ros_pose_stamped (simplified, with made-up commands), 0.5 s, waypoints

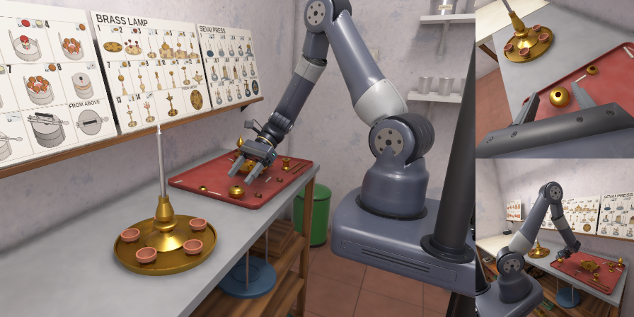R 471 45 70, 24 73 -63, 95 -31 1, 66. Base. Camera 1 829 427, 49 -81 -31, -85 -52 0
pose: {position: {x: 0.4706, y: 0.0452, z: 0.0697}, orientation: {x: -0.729, y: -0.534, z: -0.348, w: 0.248}}
gripper: {position: 0.0657}
base: {forward: 0.0000, left: 0.0000, turn_left: 0.000}

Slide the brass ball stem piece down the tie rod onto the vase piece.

pose: {position: {x: 0.4713, y: 0.0398, z: 0.0679}, orientation: {x: -0.730, y: -0.535, z: -0.347, w: 0.247}}
